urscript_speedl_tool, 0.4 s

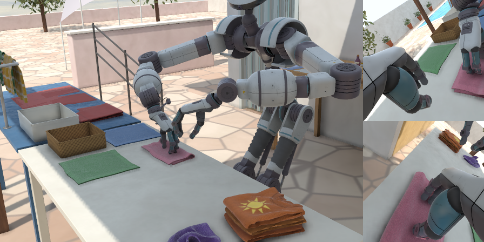R -96 718 1889, 0 100 -2, 52 -2 -85, 62, tips 21 17 154, 30 99 154, 6 99 154. L -9 581 1679, -26 96 4, 95 26 -14, 26, tips 21 -35 153, 30 -81 154, 6 -82 154. Base. Camera 747, -2 30 95, 100 5 0

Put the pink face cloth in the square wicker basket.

speedl(in_tool([0.000, 0.000, 0.009, 0.00, 0.00, 0.00]), a=5) # right
rq_move(138) # right
set_thumb([0.000, 0.014, -0.001]) # right
set_index([0.000, -0.009, 0.000]) # right
set_middle([0.000, -0.010, 0.000]) # right
speedl(in_tool([0.000, 0.000, 0.000, 0.00, 0.00, 0.00]), a=5) # left
rq_move(199) # left
set_thumb([0.000, 0.000, 0.000]) # left
set_index([0.000, 0.000, 0.000]) # left
set_middle([0.000, 0.000, 0.000]) # left
set_base([0.000, 0.000, 0.000])
